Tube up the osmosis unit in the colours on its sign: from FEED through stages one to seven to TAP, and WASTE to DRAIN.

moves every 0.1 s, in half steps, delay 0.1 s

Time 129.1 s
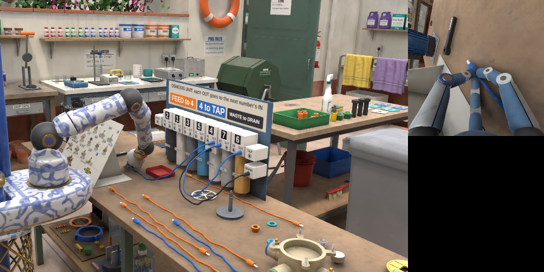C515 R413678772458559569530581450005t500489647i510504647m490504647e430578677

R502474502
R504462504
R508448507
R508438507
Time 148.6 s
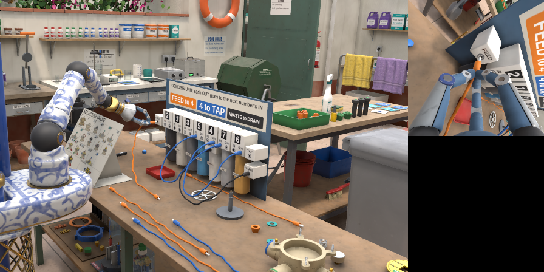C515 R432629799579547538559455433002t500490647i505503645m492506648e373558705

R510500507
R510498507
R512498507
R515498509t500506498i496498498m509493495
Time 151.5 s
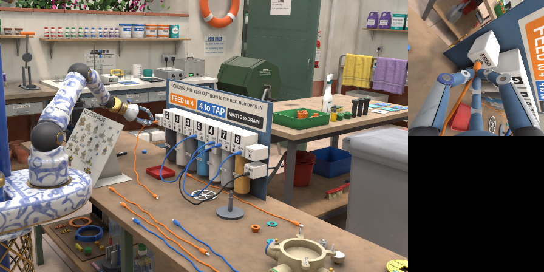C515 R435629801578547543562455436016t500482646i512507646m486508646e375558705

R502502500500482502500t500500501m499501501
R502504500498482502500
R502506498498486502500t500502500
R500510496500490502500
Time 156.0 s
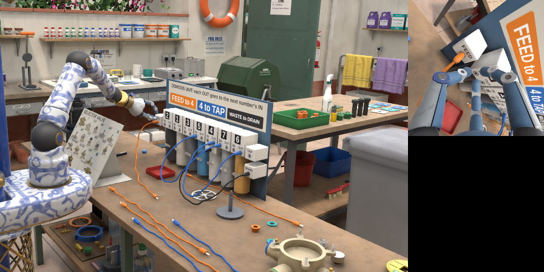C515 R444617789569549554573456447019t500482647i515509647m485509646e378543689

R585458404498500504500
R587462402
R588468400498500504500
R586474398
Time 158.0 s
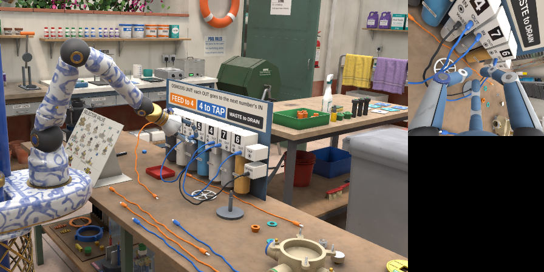C515 R490620680577558527556460427019t500483647i515509646m485508647e392530627

R458548445498560502500e501496542
R457546453498560502500
R457548461498560504500
R456550469498560504500
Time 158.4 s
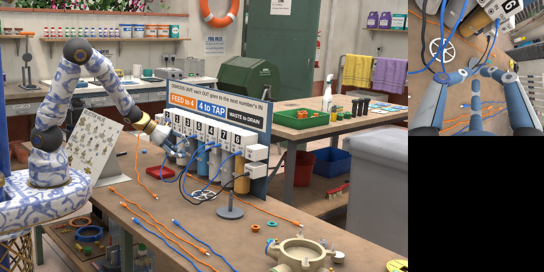C515 R481630669581559494522461411019t500483647i515509646m485508647e395531634

R453552479500560504500
R451554486500562502500
R450556496498562502500
R450560504498562502500e584566554
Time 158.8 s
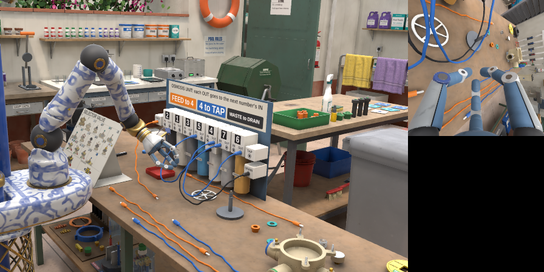C515 R471641664570560461483461410019t500483647i515509646m485508647e410539642

R449566518500560502500e582576562
R447572532500558502500e573584572
R450576554500550502500e562592583
R453580569500542502500
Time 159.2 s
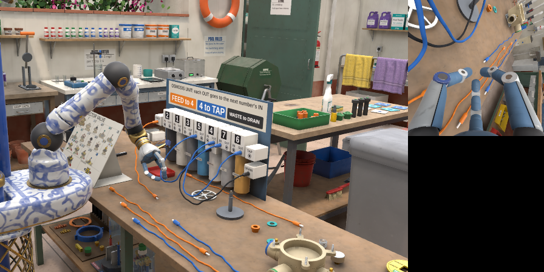C515 R460656670548561437449461423019t500483647i515509646m485508647e425556656

R460572573500528502500
R471558570502516500500
R480542557502508500500
R489530541
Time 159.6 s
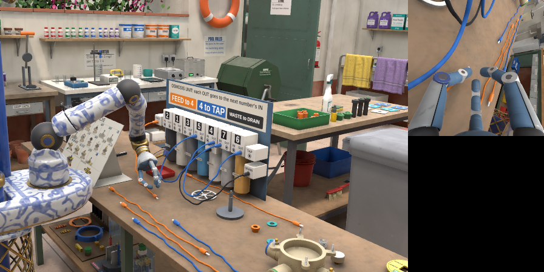C515 R453669684537561430438460432019t500483647i515509646m485508647e430571671

R494516522
hold
hold
hold
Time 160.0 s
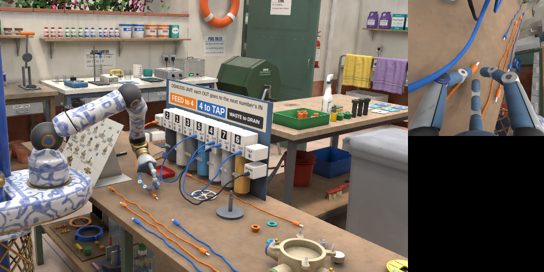C515 R452671687537562431439460432019t500483647i515509646m485508647e430574674

R498512500
R496526498
R498528498500500498500
R500524496e510522501
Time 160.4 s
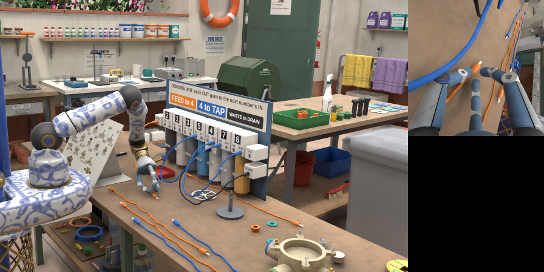C515 R451675687537561431438461432019t500483647i515509646m485508647e430576675

R500520496e508518501
R500518496t500503500i498499501m503499500
R500514498t500505500i497498500m504498500
R500514498t500504500i496498500m503497500
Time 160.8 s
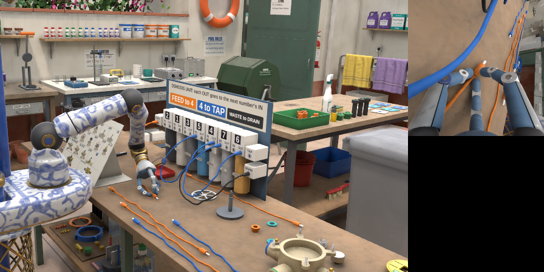C515 R451678686538561431438461432012t500489645i514508647m489509646e431579675

Rt500502501i495497500m502496501
Rt500502502m502496501
Ri495497500m502495501
Rt500503501i500500499m499497500
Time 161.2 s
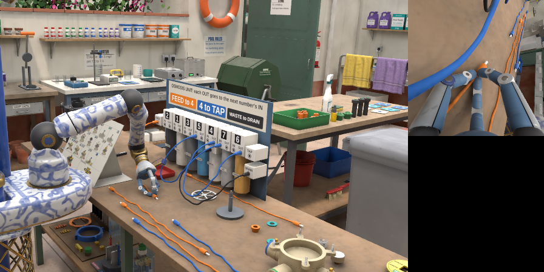C515 R452678687538561431438461432006t500493646i511506648m492509648e431579676

Rt500502499i494497497m503494497
R500506494t500505497i490494495m508491495
R505492484
R512472475m508491495
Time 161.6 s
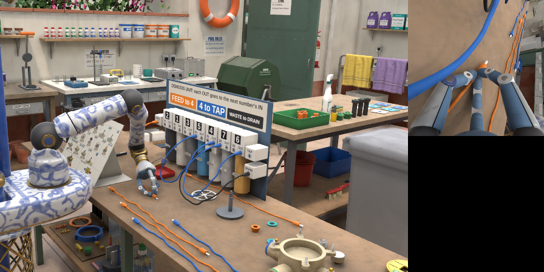C515 R452678686538561431438461432004t500493647i509505647m492508648e431579675

R521450463
R523438458
R525436454m507493495
R525442454t500505498i496498498m506493496e492450447
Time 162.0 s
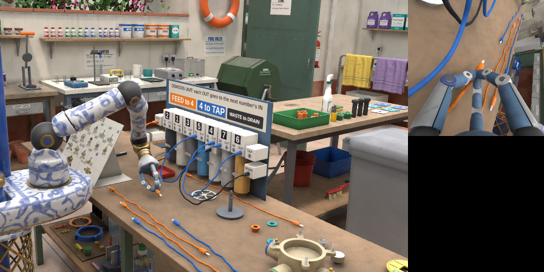C515 R457666677538562431438461431002t500492647i506504646m492508648e430567666

R521454459
R514466471
R507482484
hold
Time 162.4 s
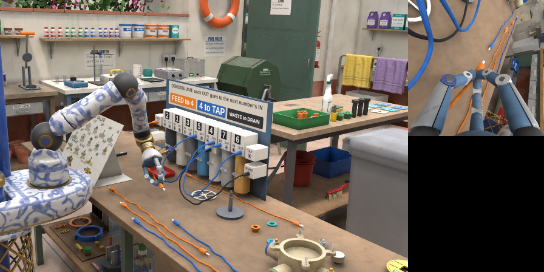C515 R460659671538562431438461431002t500492647i506504646m492508648e428561659

hold
R500500500
hold
hold
R502482494
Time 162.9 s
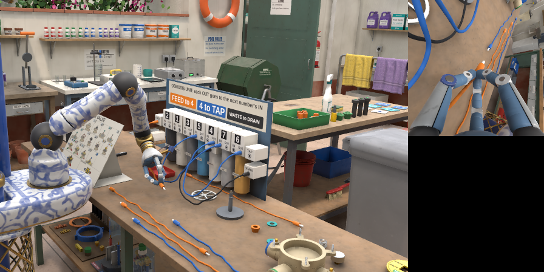C515 R460659671538562431438461432002t500492647i506504646m492508648e428561659

R505462490500496500500
R504444494500488500500
R502432504498480500500
R498424524498468500500e453444481
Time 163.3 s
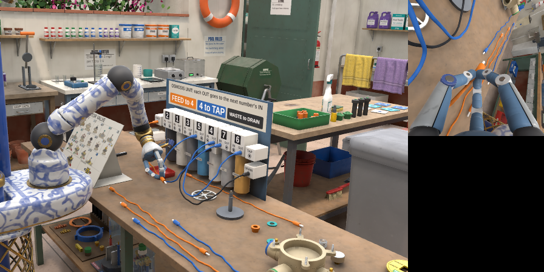C515 R461648670543561434444461427002t500492647i507504646m492508648e422552655

R497420544498460498500e449446484
R497420562498456498500
R499424572496454498500
R500432580496452498500
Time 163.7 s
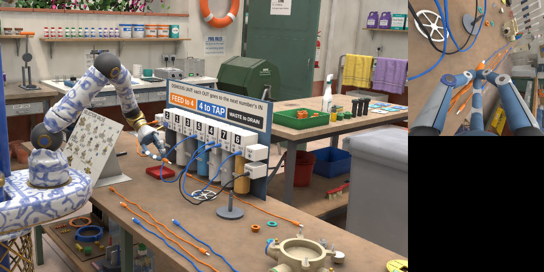C515 R461632683562560450469460414002t500492647i506504646m492508648e411541653

R502436586498452498500t500506497i494497497m508492495
R501442590498452498500t500505497i496497497m507493495
R499448592498452496500e474484496
R499456594500452496500t500506497i495497497m508492495e484490497
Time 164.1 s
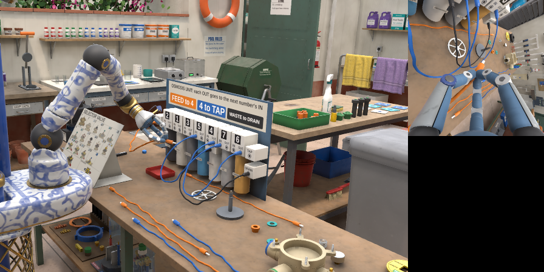C515 R461619702577558473500459409002t500492647i507503646m492508648e404536653

R499462598500452496500i494497497e488492499
R497470600500452494500e496498504
R494478604500450494500
R492490604500450496500
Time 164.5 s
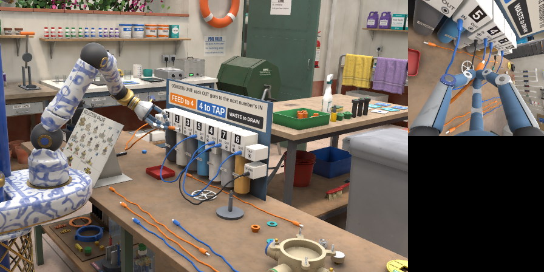C515 R461612725584555502530458414002t500492647i506503646m492508648e403536654

R488502603502452496500
R482514605502452494500
R478528603502454494500e536530523
R477540595504458496500e542538527
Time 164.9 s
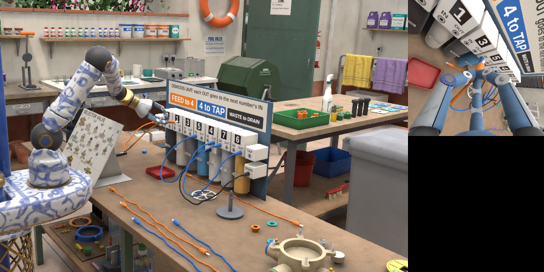C515 R457614747580552530555456429002t500492647i506503646m492507648e408540658

R476550584504462496500e542540529
R475552566502468496500e538540529
R478550553502476498500
R487544537502484500500
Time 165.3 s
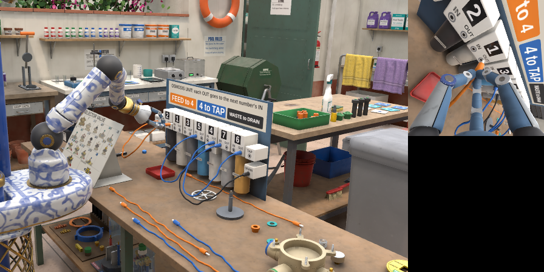C515 R452624763573549548569456442002t500492647i506503646m492507648e415548665

R496534526502490500500
R499518512
R500508502i495498497m507493495
Rt500505498i497498498m506494496
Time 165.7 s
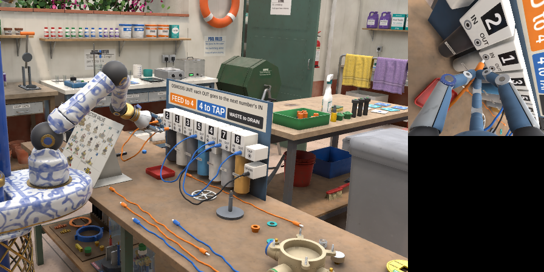C515 R451629767570549552571456445002t500492647i506503646m492507648e418552668

hold
hold
Ri496498498
hold
R502498502
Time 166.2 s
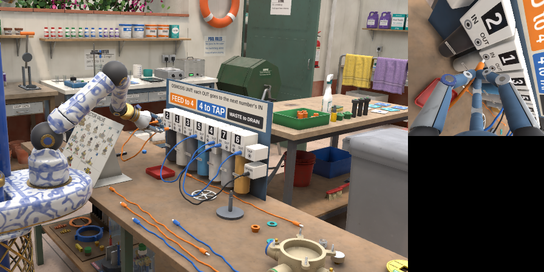C515 R451629766570549552571456445002t500492647i506503646m492508648e418552668

R510500507500504502500
R515502511500508504500
R515502511
R511500509
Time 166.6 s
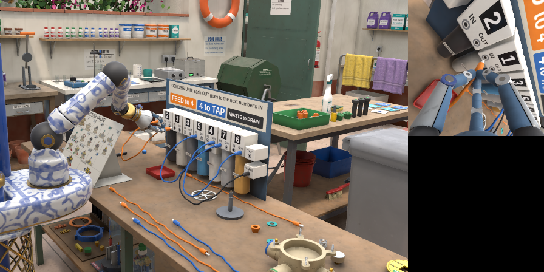C515 R453629768571550549570457443002t500492647i506504646m492508648e418553669

R510498507
R510498507
R510498507
R512498507
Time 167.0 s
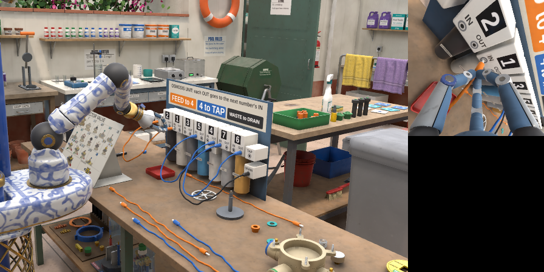C515 R455629770571550549570457442002t500492647i506504646m492508648e418554670

R512498507
R513498509t500506497m507493495
R517500509t500507497i494497497m508493495
R521502512
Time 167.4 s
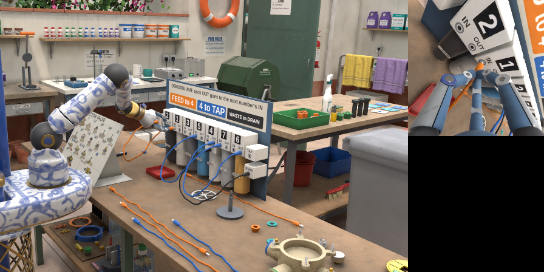C515 R457628771571550549570457442002t500492647i506504646m491507647e419555671

R519500511i495497497
R523500514
R525500514
R525500514
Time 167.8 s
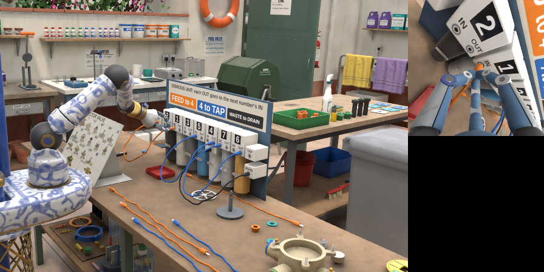C515 R459629772571551549570458443002t500492647i505504645m489505647e419556671

hold
R521502512
hold
Ri495496497m513494494
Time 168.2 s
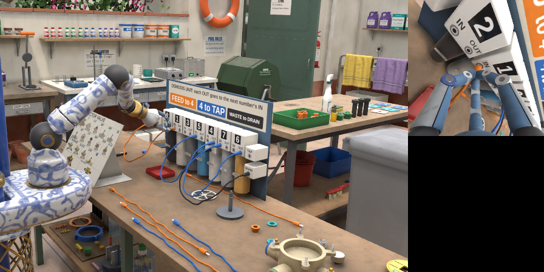C515 R459628773571551549570458443003t500492647i505504645m488506648e419556671

Rt500508496i494496497m514493494
Rt500509496i493495496m514492493
Rt500510495i492495495m516491492
hold
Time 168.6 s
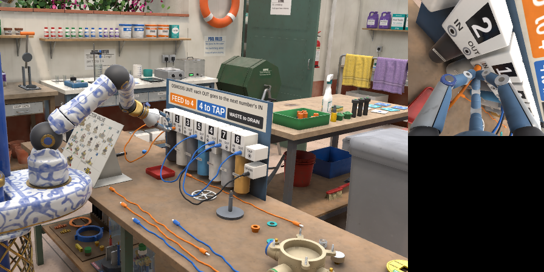C515 R460628773571551549570457443002t500492647i504503645m489506648e419556672

hold
R508504503
R498506498
R490506493e502500496
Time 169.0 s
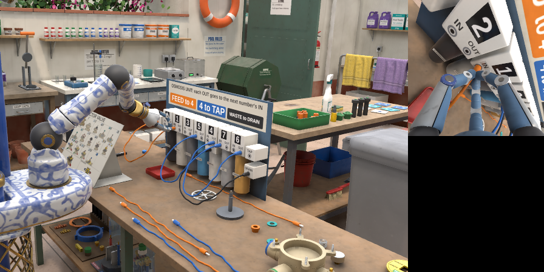C515 R460628773571551549570457443001t500492647i504503645m490507648e419556671

R485504489t500506497i497497498m510493495e500498496
R487502491t500506497m508493495e498498496
Ri495497497e498498500
Rt500507496i493496496m508494494
